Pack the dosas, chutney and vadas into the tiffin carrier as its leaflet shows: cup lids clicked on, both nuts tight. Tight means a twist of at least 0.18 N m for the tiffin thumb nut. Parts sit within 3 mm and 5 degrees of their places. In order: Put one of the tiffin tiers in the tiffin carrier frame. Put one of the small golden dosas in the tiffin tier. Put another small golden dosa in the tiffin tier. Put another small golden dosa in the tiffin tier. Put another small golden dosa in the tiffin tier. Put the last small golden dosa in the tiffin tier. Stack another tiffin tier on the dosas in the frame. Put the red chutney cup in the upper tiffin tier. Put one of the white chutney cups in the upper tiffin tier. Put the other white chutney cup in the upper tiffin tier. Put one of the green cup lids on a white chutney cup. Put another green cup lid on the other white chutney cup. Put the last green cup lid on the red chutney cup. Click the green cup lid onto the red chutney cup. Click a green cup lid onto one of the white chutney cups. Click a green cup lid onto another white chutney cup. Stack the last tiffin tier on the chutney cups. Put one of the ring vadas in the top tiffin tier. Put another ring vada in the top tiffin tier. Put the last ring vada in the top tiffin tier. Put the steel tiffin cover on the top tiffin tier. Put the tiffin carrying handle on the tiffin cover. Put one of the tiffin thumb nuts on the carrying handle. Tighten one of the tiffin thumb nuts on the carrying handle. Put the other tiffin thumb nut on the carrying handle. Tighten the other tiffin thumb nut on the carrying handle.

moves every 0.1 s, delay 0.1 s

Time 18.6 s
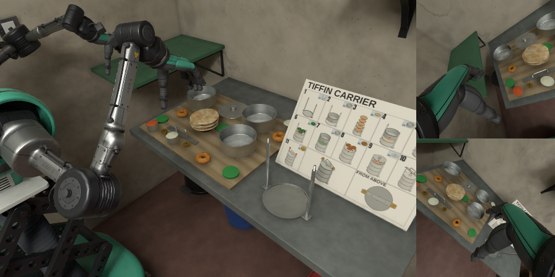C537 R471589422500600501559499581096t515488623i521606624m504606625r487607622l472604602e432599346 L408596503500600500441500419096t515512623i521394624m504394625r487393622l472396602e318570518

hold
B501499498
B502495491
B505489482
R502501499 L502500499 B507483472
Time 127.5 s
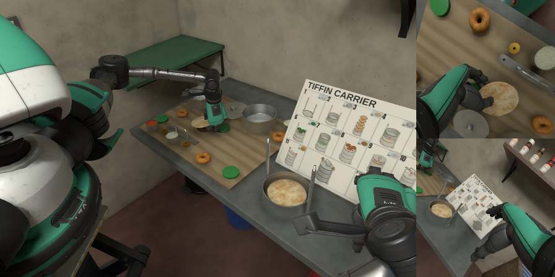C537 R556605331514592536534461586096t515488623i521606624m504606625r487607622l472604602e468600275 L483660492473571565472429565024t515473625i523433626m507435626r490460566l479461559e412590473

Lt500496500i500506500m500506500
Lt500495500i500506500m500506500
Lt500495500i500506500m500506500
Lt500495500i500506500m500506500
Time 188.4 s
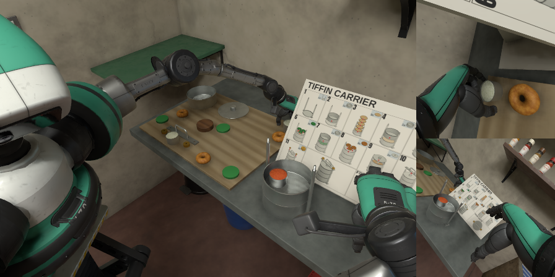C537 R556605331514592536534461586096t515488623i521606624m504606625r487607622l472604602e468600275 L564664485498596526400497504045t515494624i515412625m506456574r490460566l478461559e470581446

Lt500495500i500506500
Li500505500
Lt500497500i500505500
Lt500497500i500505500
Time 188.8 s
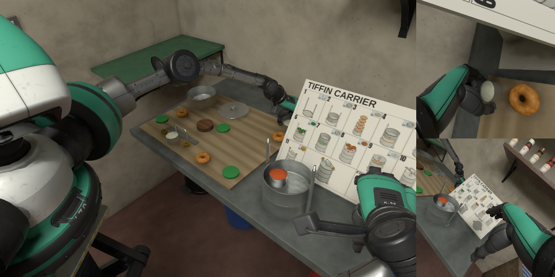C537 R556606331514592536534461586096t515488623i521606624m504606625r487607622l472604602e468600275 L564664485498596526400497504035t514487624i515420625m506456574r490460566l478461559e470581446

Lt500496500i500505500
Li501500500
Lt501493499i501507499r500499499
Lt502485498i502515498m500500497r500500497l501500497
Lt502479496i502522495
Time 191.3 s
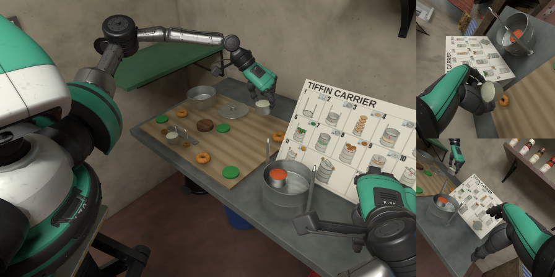C537 R556606331514592536534461586096t515488623i521606624m504606625r487607622l472604602e468600275 L533622456518596521433496574029t515484624i515425625m506455563r490458556l478458551e429561467

L504490476499519500500
L505491476499519500500e516502496
L506490476500519500500e519494492
L507489472500519500500
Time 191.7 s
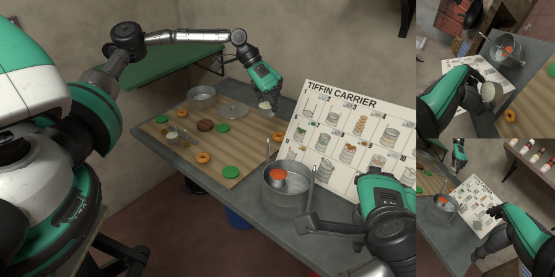C537 R556605331514592536534461586096t515488623i521606624m504606625r487607622l472604602e468600275 L535618446522596515456497590029t515484624i515425625m506455563r490458556l478458551e434565467

L509490467500519500500
L512491459500516500500
L514494451500512500500e527492483
L515496446499507500500e525497484
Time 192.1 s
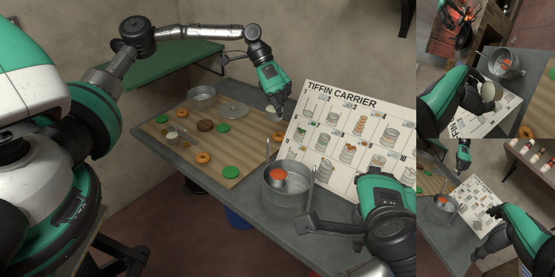C537 R556605331514592536534461586096t515488623i521606624m504606625r487607622l472604602e468600275 L539614432525596509481496598029t515484624i515425625m506455563r490458556l478458551e444561461

L515498446e525497483
L515499446e524497482
L515502448
L511518460
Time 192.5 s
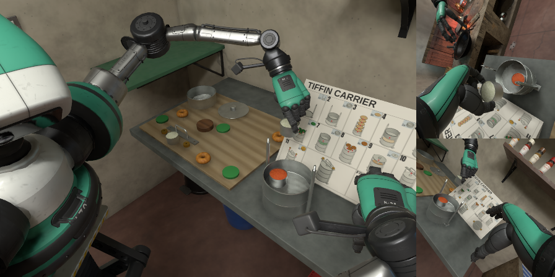C537 R556605331514592536534461586096t515488623i521606624m504606625r487607622l472604602e468600275 L546613410525597507487496599029t515484624i515425625m506455563r490458556l478458551e454559454

L508535474
L503546489
L501546498
L499537502
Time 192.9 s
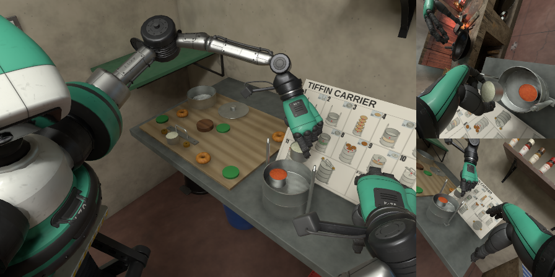C537 R556606331514592536534461586096t515488623i521606624m504606625r487607622l472604602e468600275 L549625397525597507487496599029t515484624i515425625m506455563r490458556l478458551e462561449

L499524501500500499500
L499511500
L500503500
hold
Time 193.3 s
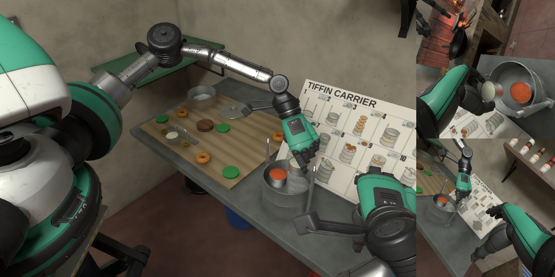C537 R556605331514592536534461586096t515488623i521606624m504606625r487607622l472604602e468600275 L549637398525596507487496599029t515484624i515425625m506455563r490458556l478458551e463565449

hold
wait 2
L499499501
L499498501
hold
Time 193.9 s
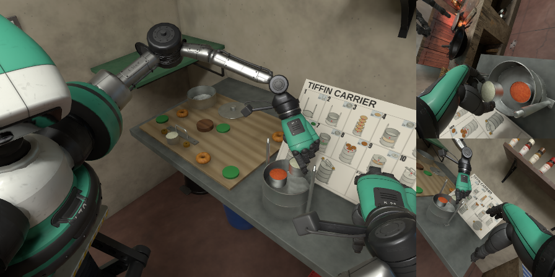C537 R556606331514592536534461586096t515488623i521606624m504606625r487607622l472604602e468600275 L549637398526596507487496599029t515484624i515425625m506455563r490458556l478458551e463565449

hold
hold
L503505500
L505512500
L504522500
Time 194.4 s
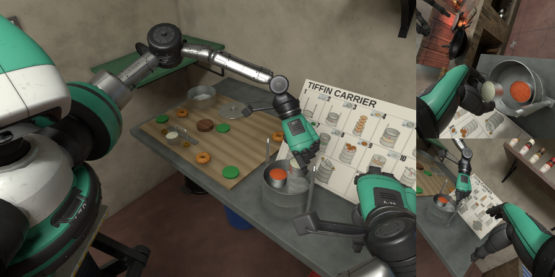C537 R556605331514592536534461586096t515488623i521606624m504606625r487607622l472604602e468600275 L550638398525596507487496599029t515484624i515425625m506455563r490458556l478458551e464565449

L502528499
L500526500
L499519500
L499509500
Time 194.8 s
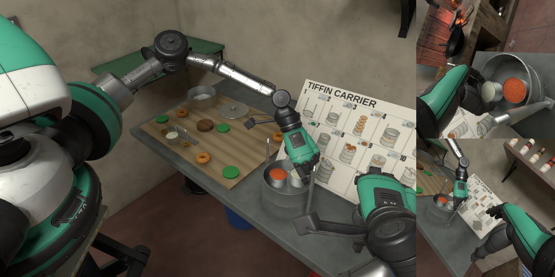C537 R556606331514592536534461586096t515488623i521606624m504606625r487607622l472604602e468600275 L551648398525597507487496599029t515484624i515425625m506455563r490458556l478458551e467570448

Lt500478495r500499500
hold
hold
L500501499
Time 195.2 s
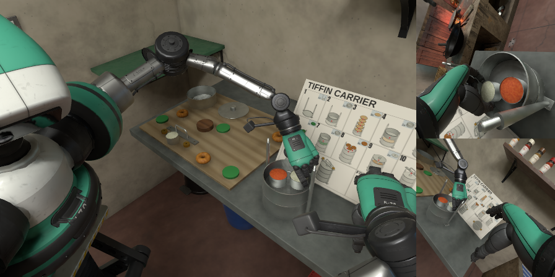C537 R556605331514592536534461586096t515488623i521606624m504606625r487607622l472604602e468600275 L551650398525596507487497599029t513484624i515425625m506455563r490457556l478458551e467571448

L501502499
L501503499
L500503500
hold
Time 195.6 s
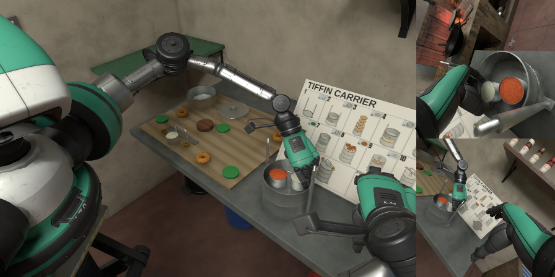C537 R556606331514592536534461586096t515488623i521606624m504606625r487607622l472604602e468600275 L551651398525596507487496599029t513484624i515424625m506455563r490457556l478458551e467572448

Lt502483497i502517497
Lt501494499i501506499
L500500500t500501500i500499500
Lt500501500i500499500
Lt500502500i500498500
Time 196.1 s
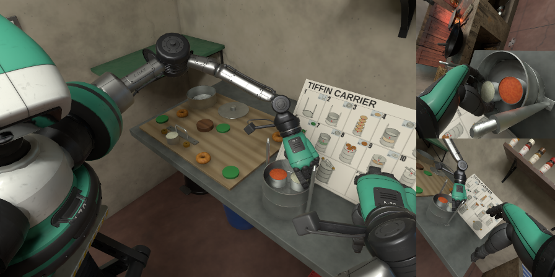C537 R556605331514592536534461586096t515488623i521606624m504606625r487607622l472604602e468600275 L551652398526596507487497599031t513485624i515423625m506455563r490457556l478458551e467572448

Lt500502500i500498500
Lt500504500i500495500m500501502r500501501l500501501
Lt501503500m500501505r500502504
Lm500500506l501502505
Lm500500506r500501507l501501503
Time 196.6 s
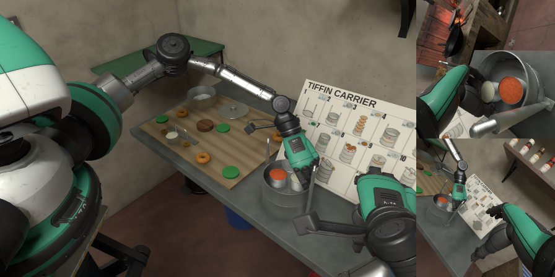C537 R556606331514592536534461586096t515488623i521606624m504606625r487607622l472604602e468600275 L551652398526596507487497599038t514489624i515418625m506456566r490459559l478459552e467572448

Lt501500500m500500506l501501506
Lm500501505r500500504
Lr500500502l500501504
hold
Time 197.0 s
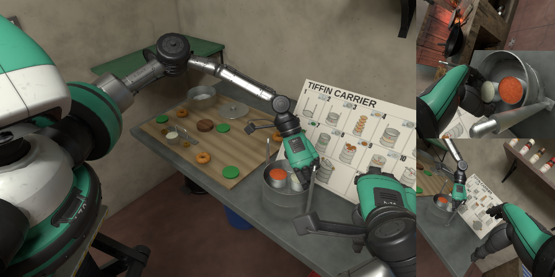C537 R556605331514592536534461586096t515488623i521606624m504606625r487607622l472604602e468600275 L551652398525596507487497599038t515489624i515417625m506457574r490460565l479461559e467572448

Lr500500501
L499498500
L499492500e500493498
L499485500t500497500i500503500e498490499
L496479500503501502500t500494500i500505500
L491478501506503505500i500505500
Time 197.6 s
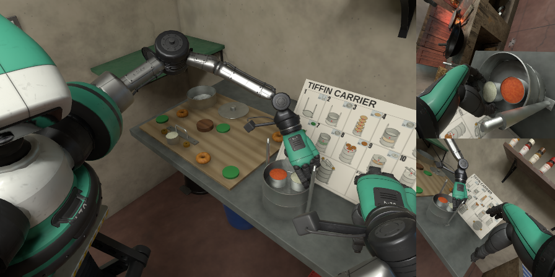C537 R556606331514592536534461586096t515488623i521606624m504606625r487607622l472604602e468600275 L551649398526596507487497599037t515489624i515418625m506457574r490460566l478461560e467570447

L486484501509505507500t500496500i500505500
L482492501511507509500t500497500i500504500
L480497501512507511500t500501500i501500500
L480498501513507511500t501493499i501508499m500500499r500500499l500500499e506495490
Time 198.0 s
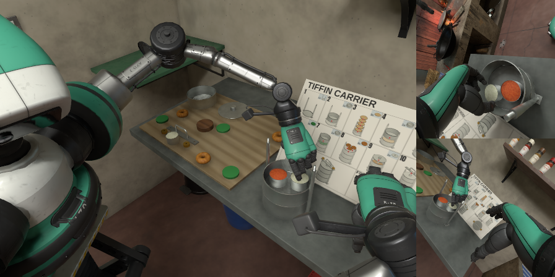C537 R556605331514592536534461586096t515488623i521606624m504606625r487607622l472604602e468600275 L546642398518597516494485599028t515483624i515424625m506457574r490460566l478461560e467563445

L481499502513507511500t500499500i500501500m500500501r500501500l501500500
L482502502511507510500t500494500i500506500m500499500r500500499
L488507501507504506500t500501501i500497501m500500501r500500501e506504495
L494513501504502503500e504509500
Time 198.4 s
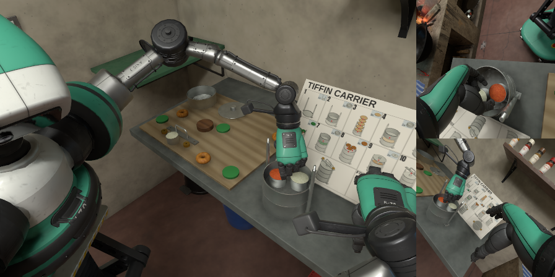C537 R556605331514592536534461586096t515488623i521606624m504606625r487607622l472604602e468600275 L537642400506595531508468595023t515480624i515428625m506457574r490460566l479461559e469561441

L498514501
L500511501t500501500
L500507502
L501503504
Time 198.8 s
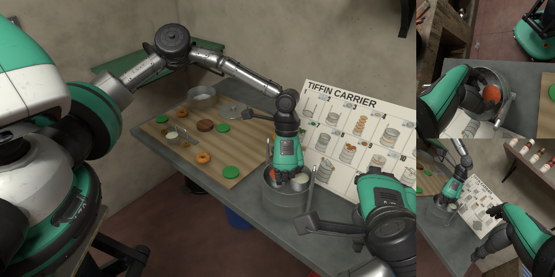C537 R556605331514592536534461586096t515488623i521606624m504606625r487607622l472604602e468599275 L536647400504594535510465593025t515480625i515426626m506457574r490460566l479461560e470564441

L501500504
L500500504
hold
hold
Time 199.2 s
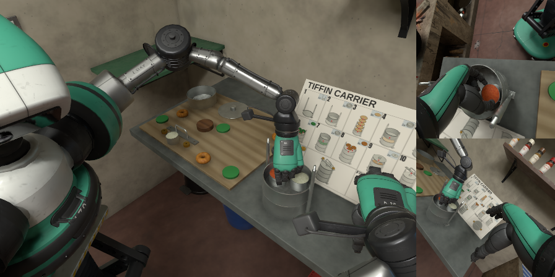C537 R556605331514592536534461586096t515488623i521606624m504606625r487607622l472604602e468599275 L536648402504594534510465593025t515481624i515425626m506457574r490460566l479461560e470565441

L500499500
hold
L500498500
L500491499
L499482497
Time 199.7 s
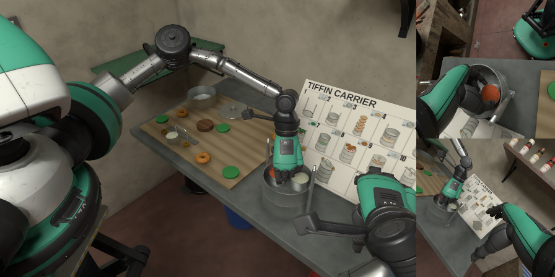C537 R556606331514592536534461586096t515488623i521606624m504606625r487607622l472604602e468599275 L536648402504594534510465593025t515481624i515425626m506457574r490460566l479461560e470565441

L499469497
L499459499
L500450500
L498447502t500503500i500498500
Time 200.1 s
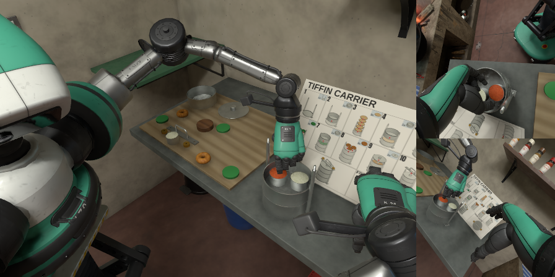C537 R556605331514592536534461586096t515488623i521606624m504606625r487607622l472604602e468599275 L536634401504594534510465593025t515481624i515425626m506457574r490460566l479461560e468561442

L490452510499497501500t500508500i500493500
L479463520498495502500t500513500i500487500
L467480530497494503500t500511500
L460493537497493503500e461509538
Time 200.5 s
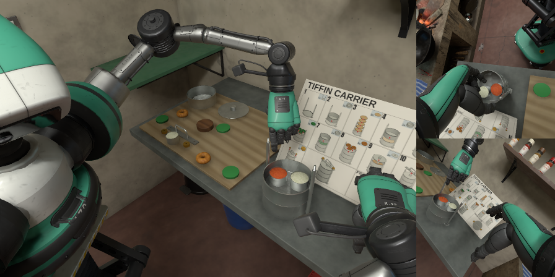C537 R556606331514592536534461586096t515488623i521606624m504606625r487607622l472604602e468599275 L530617406502595533506467594040t515490625i515415626m506457574r490460566l479461560e461556446

L458502540496492503500
L458506539496492504500
L458511538496492504500
L459515537497492504500
